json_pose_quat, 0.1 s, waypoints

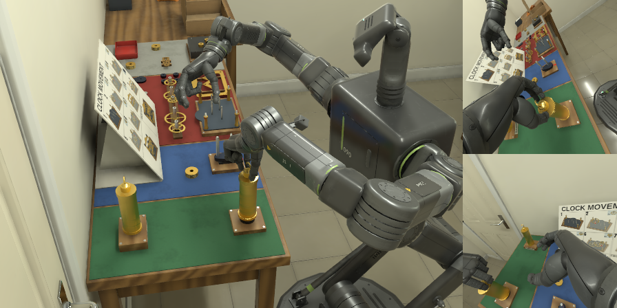R 414 -262 263, 15 75 -64, 98 -19 0, 62, tips 15 8 125, 24 85 126, 7 85 125, -10 40 66, -21 39 59. L 377 -45 179, 0 1 -100, 3 100 1, 30, tips 15 -24 124, 24 -69 125, 6 -70 125, -10 -40 63, -22 -40 57. Base. Camera 795 825 969, -31 -73 -61, -92 40 0
{"right": {"position": [0.414, -0.262, 0.263], "rotation": [0.269, -0.701, -0.575, -0.326], "gripper": 0.062, "thumb": [0.015, 0.008, 0.125], "index": [0.024, 0.085, 0.126], "middle": [0.007, 0.085, 0.125], "ring": [-0.010, 0.040, 0.066], "little": [-0.021, 0.039, 0.059]}, "left": {"position": [0.377, -0.045, 0.179], "rotation": [0.002, -0.013, -1.000, -0.004], "gripper": 0.030, "thumb": [0.015, -0.024, 0.124], "index": [0.024, -0.069, 0.125], "middle": [0.006, -0.070, 0.125], "ring": [-0.010, -0.040, 0.063], "little": [-0.022, -0.040, 0.057]}, "base": [0.000, 0.000, 0.000]}

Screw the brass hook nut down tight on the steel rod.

{"right": {"middle": [0.007, 0.085, 0.126], "ring": [-0.010, 0.040, 0.065], "little": [-0.021, 0.039, 0.058]}, "left": {"position": [0.377, -0.044, 0.179], "rotation": [0.004, 0.208, -0.978, 0.000], "index": [0.024, -0.070, 0.125], "middle": [0.006, -0.069, 0.125], "ring": [-0.010, -0.040, 0.065], "little": [-0.022, -0.040, 0.058]}, "base": [0.000, 0.001, 0.000]}
